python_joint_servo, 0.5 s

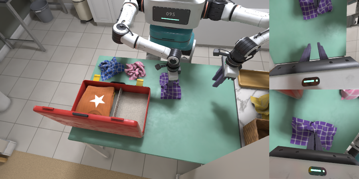R joints 96 -1 -103 87 -84 78 -20, 397 73 14, 0 0 -100, -96 -28 0, 3. L joints 110 68 -95 109 106 -94 -41, 416 304 152, 2 -13 -99, -99 -11 0, 30. Torso joints 285. Base. Camera 979 109 932, -46 -23 -86, -29 95 -9
right.servo_j([1.667, -0.013, -1.794, 1.520, -1.462, 1.356, -0.344])
right.gripper.move(0.003)
left.servo_j([1.913, 1.180, -1.662, 1.902, 1.853, -1.639, -0.718])
left.gripper.move(0.030)
torso.move(0.285)
base.move(0.000, 0.000, 0.000)

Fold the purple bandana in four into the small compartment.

right.servo_j([1.687, -0.006, -1.776, 1.531, -1.445, 1.374, -0.342])
right.gripper.move(0.005)
